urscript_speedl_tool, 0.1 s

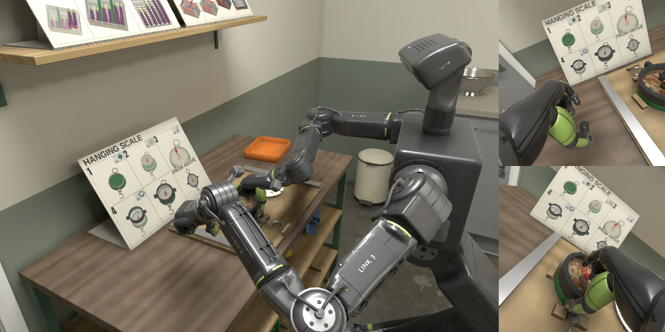R -24 617 960, -30 95 7, -84 -29 46, 49, tips 17 3 124, 15 90 125, 6 44 74, -10 40 66, -21 39 60. L -138 567 777, 9 94 33, 88 9 -47, 21, tips 16 -22 107, 17 -72 108, 6 -43 74, -10 -40 66, -21 -39 60. Base. Camera 1521, -1 45 90, 100 2 0

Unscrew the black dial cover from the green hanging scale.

speedl(in_tool([-0.185, 0.018, -0.017, 0.02, 0.24, -0.14]), a=5) # right
rq_move(118) # right
set_thumb([0.000, 0.000, 0.000]) # right
set_index([0.000, 0.000, 0.000]) # right
set_middle([0.000, 0.000, 0.000]) # right
set_ring([0.000, 0.000, 0.000]) # right
set_little([0.000, 0.000, 0.000]) # right
speedl(in_tool([0.166, -0.003, 0.097, 0.01, 0.01, -0.28]), a=5) # left
rq_move(200) # left
set_thumb([0.000, 0.000, 0.000]) # left
set_index([0.000, 0.000, 0.000]) # left
set_middle([0.000, 0.000, 0.000]) # left
set_ring([0.000, 0.000, 0.000]) # left
set_little([0.000, 0.000, 0.000]) # left
set_base([0.000, 0.000, 0.00])
